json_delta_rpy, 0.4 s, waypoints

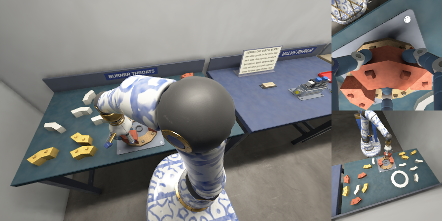R 325 254 107, 3 -2 -100, 85 53 2, 53, tips 0 -32 145, 28 17 146, -33 19 147. Base. Camera 14 134 653, 61 -14 -78, -22 -98 0

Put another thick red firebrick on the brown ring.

{"arm": {"position": {"x": 5.0, "y": -2.7, "z": -33.5}, "rotation": {"roll": -0.1, "pitch": 0.1, "yaw": -0.1}, "grip": 0.27, "thumb": {"thumb_x": -1.0, "thumb_y": 13.5, "thumb_z": -4.7}, "index": {"index_x": -19.4, "index_y": -5.2, "index_z": -7.0}, "middle": {"middle_x": 26.5, "middle_y": -13.8, "middle_z": -11.0}}, "base": {"forward": 0.0, "left": -0.1, "turn_left": 0.0}}
